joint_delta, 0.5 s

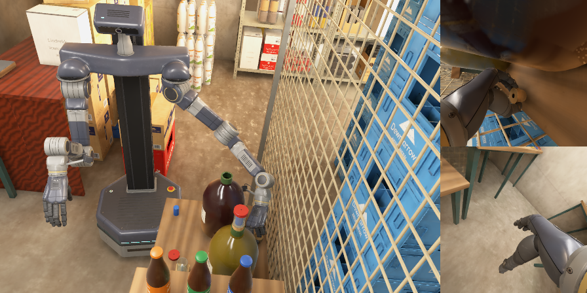R joints 0 29 1 104 0 -96 -1, 531 -198 181, 0 0 -100, 100 0 0, 96, tips 15 -12 123, 21 106 124, 4 106 125, -13 107 122, -28 104 102. L joints 61 58 -64 37 90 -50 -102, 589 533 29, 32 30 -90, -69 72 0, 32, tips 15 -22 124, 24 -69 125, 7 -69 125, -10 -40 64, -21 -39 58. Torso joints 421. Base. Camera 1356 174 1111, -78 16 -61, 14 99 9

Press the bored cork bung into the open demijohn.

L523516493553477478554485t502481495i499509498m499509497r500500494l501499496 B500500500
